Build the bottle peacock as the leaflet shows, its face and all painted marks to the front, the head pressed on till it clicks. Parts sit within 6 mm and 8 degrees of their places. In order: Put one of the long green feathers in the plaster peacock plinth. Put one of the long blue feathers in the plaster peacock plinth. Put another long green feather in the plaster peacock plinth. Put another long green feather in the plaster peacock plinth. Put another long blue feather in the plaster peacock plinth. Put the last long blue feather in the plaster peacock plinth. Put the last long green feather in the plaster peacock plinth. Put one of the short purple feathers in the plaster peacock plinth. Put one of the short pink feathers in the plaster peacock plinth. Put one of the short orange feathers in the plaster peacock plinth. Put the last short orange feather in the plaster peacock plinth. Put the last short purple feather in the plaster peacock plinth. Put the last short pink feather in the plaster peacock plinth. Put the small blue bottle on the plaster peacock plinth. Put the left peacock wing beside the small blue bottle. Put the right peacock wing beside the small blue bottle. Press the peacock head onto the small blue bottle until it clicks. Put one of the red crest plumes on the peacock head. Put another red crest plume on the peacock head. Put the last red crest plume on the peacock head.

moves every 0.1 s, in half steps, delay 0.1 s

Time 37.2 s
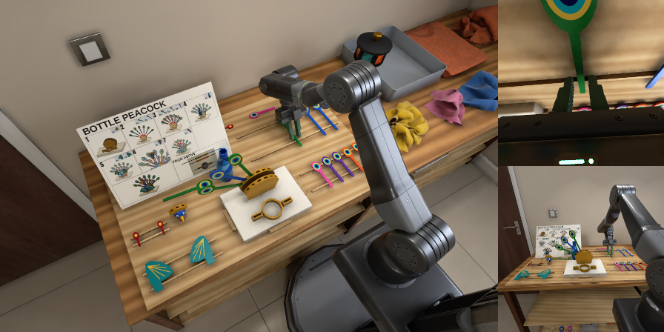C558 R545731425524587456588500548017e559626381

hold
R501492498498500503500
R499478497498502508500
R492472489494504519500
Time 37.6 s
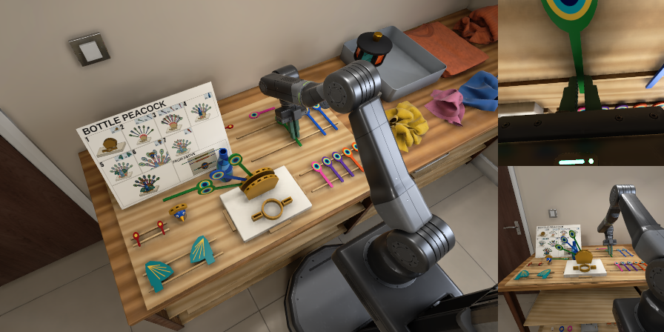C558 R545731425524587456588500548009e560625382

R486478476488508537500
R479482468485514551500
R479480463484518557500
R480478459485522560500
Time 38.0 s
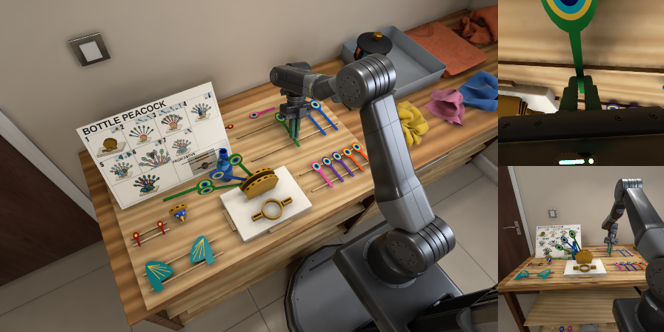C558 R542726421498586449587527541009e567619381

R482476458486524561500
R484472459490528559500
R486470460491532557500
R488470459494534556500
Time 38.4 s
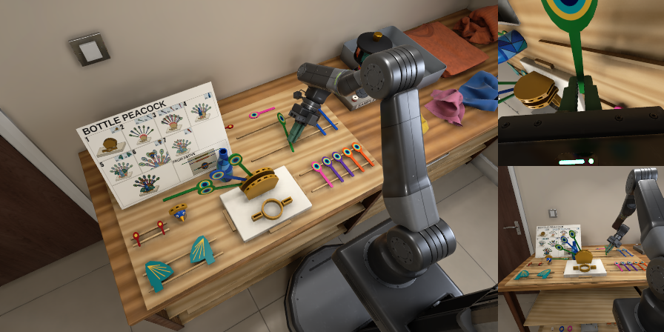C558 R538722413458572445574562525009e579613380

R492468461498538554500
R494468462499542550500
R494468462501546547500
R494470465505552540500
